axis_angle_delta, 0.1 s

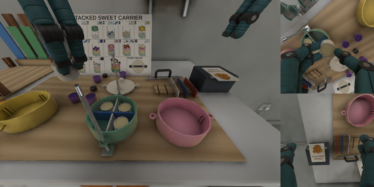R 404 -249 224, 0 0 -100, 0 100 0, 126, tips 0 -75 146, 12 74 147, -12 74 147. L 352 125 183, 1 1 -100, 64 77 1, 24, tips 0 23 145, 12 -21 147, -12 -17 146. Base. Head 0 37. Camera 195 0 232, 80 0 -60, 0 -100 0

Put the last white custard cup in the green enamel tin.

right position: 0.0 0.0 0.0
left position: -1.2 -2.8 -0.8; rotation: -0.09 0.09 0.99 6.2; gripper: 1.0; thumb: 0.0 -1.6 -0.6; index: 0.0 1.4 -0.4; middle: 0.0 1.0 -0.3
base: 0.0 0.0 0.0
